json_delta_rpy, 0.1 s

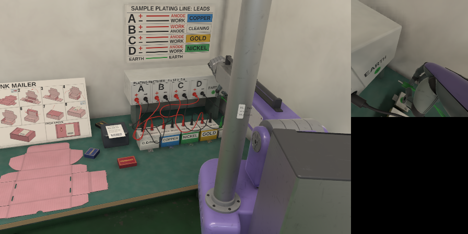R 802 59 193, 13 23 -96, 35 -92 -17, 0, tips 18 37 105, 19 57 104, 7 33 70, -8 28 64, -17 31 57. Base. Camera -612 311 819, 88 -1 -47, 2 -100 5

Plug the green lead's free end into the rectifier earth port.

{}
